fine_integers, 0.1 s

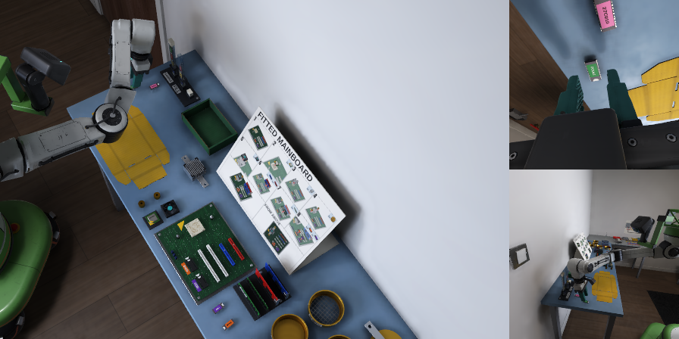R 530 572 847, -21 -15 -97, 60 -80 0, 31. Base. Camera 1105 -543 2425, -5 48 -88, 98 21 6
52966,57192,84653,28860,9531,-3815,3102,0,0,0

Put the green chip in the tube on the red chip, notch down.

52885,57249,83814,28755,9775,-3805,3102,-7,4,1
